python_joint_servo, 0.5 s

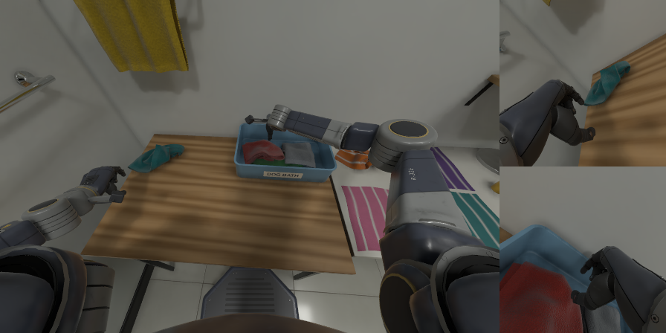R joints 18 85 -102 62 48 -52 68, 698 -90 104, 15 -1 -99, 99 -5 15, 22, tips 15 21 124, 15 73 125, 6 44 74, -10 40 66, -21 39 59. L joints 107 92 -119 117 4 -24 87, 418 443 122, 36 9 -93, -90 -22 -38, 32, tips 15 -15 124, 15 -79 126, 6 -44 74, -10 -40 66, -22 -39 59. Torso joints 502. Base. Head 0 52. Camera 108 1 616, 61 0 -79, 0 -100 0
right.servo_j([0.306, 1.486, -1.784, 1.088, 0.841, -0.901, 1.190])
right.gripper.move(0.022)
right.move_thumb(0.015, 0.021, 0.124)
right.move_index(0.015, 0.073, 0.125)
right.move_middle(0.006, 0.044, 0.074)
right.move_ring(-0.010, 0.040, 0.066)
right.move_little(-0.021, 0.039, 0.059)
left.servo_j([1.867, 1.612, -2.080, 2.048, 0.068, -0.412, 1.518])
left.gripper.move(0.032)
left.move_thumb(0.015, -0.015, 0.124)
left.move_index(0.015, -0.079, 0.126)
left.move_middle(0.006, -0.044, 0.074)
left.move_ring(-0.010, -0.040, 0.066)
left.move_little(-0.022, -0.039, 0.059)
torso.move(0.502)
base.move(0.000, 0.000, 0.000)
head.move(0.000, 0.908)

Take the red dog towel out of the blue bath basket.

right.servo_j([0.180, 1.381, -1.823, 0.904, 0.774, -0.812, 1.243])
right.gripper.move(0.025)
right.move_thumb(0.015, 0.019, 0.124)
right.move_index(0.015, 0.075, 0.125)
right.move_middle(0.006, 0.044, 0.075)
right.move_ring(-0.010, 0.041, 0.066)
right.move_little(-0.021, 0.038, 0.059)
left.servo_j([1.868, 1.609, -2.081, 2.047, 0.066, -0.412, 1.516])
left.move_little(-0.021, -0.039, 0.059)
